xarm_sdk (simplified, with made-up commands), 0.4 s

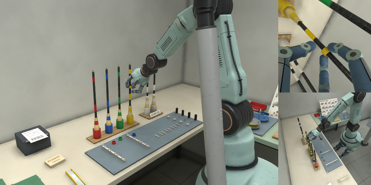R 525 -48 224, 74 -7 -67, 67 -6 74, 24, tips 0 -27 147, 14 7 150, -15 7 150. Base. Camera -342 762 603, 67 -67 -33, -71 -71 1
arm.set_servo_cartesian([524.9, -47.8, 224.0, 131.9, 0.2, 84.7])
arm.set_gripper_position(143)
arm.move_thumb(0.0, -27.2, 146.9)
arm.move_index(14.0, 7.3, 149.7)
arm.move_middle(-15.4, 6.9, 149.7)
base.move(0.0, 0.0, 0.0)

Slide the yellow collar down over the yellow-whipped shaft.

arm.set_servo_cartesian([524.5, -47.8, 167.7, 129.8, -0.1, 84.7])
arm.set_gripper_position(56)
arm.move_thumb(0.0, -27.1, 146.5)
arm.move_index(9.3, 6.7, 148.2)
arm.move_middle(-11.6, 6.4, 148.4)
base.move(-0.2, -0.1, 0.0)
